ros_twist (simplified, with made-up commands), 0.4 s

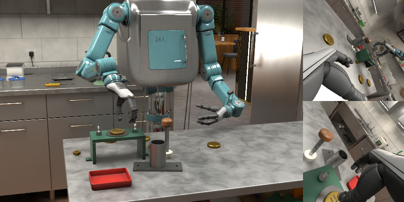R 512 -351 163, 16 -3 -99, 94 30 14, 64, tips 15 7 124, 21 86 125, 4 86 126. L 326 70 97, -37 -92 13, -87 39 31, 96, tips 15 12 123, 21 -106 124, 4 -106 125. Base. Camera 1802 -787 556, -90 37 -23, 38 92 1

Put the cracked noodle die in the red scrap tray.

right_twist: {linear: {x: -0.063, y: -0.057, z: -0.046}, angular: {x: 0.12, y: 0.34, z: -0.37}}
right_gripper: {position: 0.064}
right_thumb: {thumb_x: 0.000, thumb_y: 0.000, thumb_z: 0.000}
right_index: {index_x: 0.000, index_y: 0.000, index_z: 0.000}
right_middle: {middle_x: 0.000, middle_y: 0.000, middle_z: 0.000}
left_twist: {linear: {x: 0.000, y: 0.000, z: 0.000}, angular: {x: 0.00, y: 0.00, z: 0.00}}
left_gripper: {position: 0.096}
left_thumb: {thumb_x: 0.000, thumb_y: 0.000, thumb_z: 0.000}
left_index: {index_x: 0.000, index_y: 0.000, index_z: 0.000}
left_middle: {middle_x: 0.000, middle_y: 0.000, middle_z: 0.000}
cmd_vel: {linear: {x: 0.000, y: 0.000}, angular: {z: 0.000}}
